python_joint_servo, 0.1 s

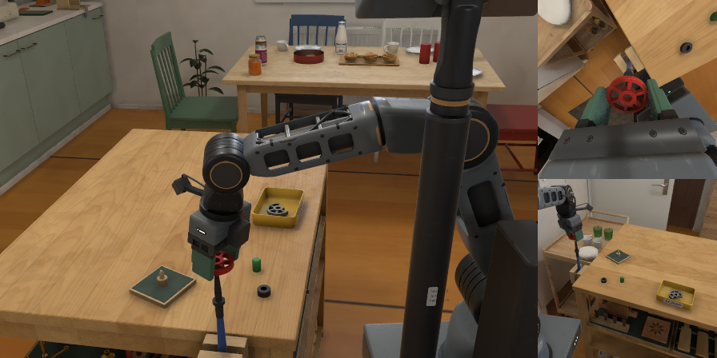R joints -89 13 90 -6 68 -144, 86 472 1050, 10 15 -98, 82 -58 0, 58. Torso joints 410. Base. Camera -687 399 1579, 90 -2 -44, -4 -100 -2
arm.servo_j([-1.555, 0.235, 1.575, -0.109, 1.181, -2.509])
arm.gripper.move(0.058)
torso.move(0.410)
base.move(0.000, 0.000, 0.000)

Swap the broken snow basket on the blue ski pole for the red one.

arm.servo_j([-1.555, 0.241, 1.583, -0.110, 1.166, -2.508])
arm.gripper.move(0.048)
